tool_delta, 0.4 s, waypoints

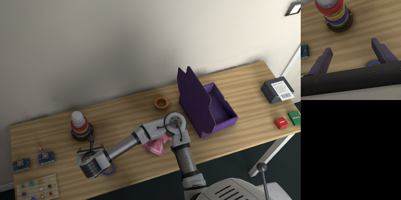R -243 1243 545, -17 74 66, 97 1 24, 86. Base. Camera 1359, 1 84 55, 100 -2 0

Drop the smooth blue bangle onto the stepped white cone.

R428547475507496491500
